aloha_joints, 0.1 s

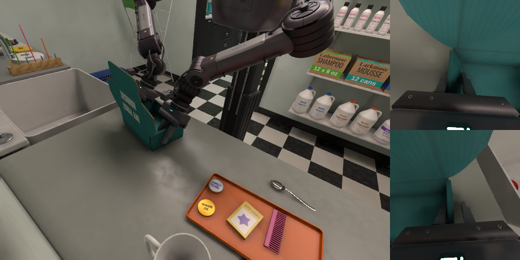R joints 64 32 -106 90 -31 -49 127, 540 -110 33, 57 -2 -82, 0 -100 3, 30. L joints 67 30 -111 90 -30 -47 131, 540 101 33, 58 1 -82, -1 -100 -2, 30. Torso joints 932. Base. Camera 817 527 475, -57 -54 -62, -74 67 9
[1.167, 0.528, -1.929, 1.565, -0.526, -0.828, 2.282, 0.27, 1.115, 0.561, -1.855, 1.568, -0.539, -0.853, 2.222, 0.27, 0.932, 0.000, 0.000, 0.000]

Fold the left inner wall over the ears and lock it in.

[1.168, 0.532, -1.927, 1.572, -0.530, -0.832, 2.284, 0.27, 1.114, 0.567, -1.856, 1.578, -0.537, -0.858, 2.222, 0.27, 0.932, 0.000, 0.000, 0.000]
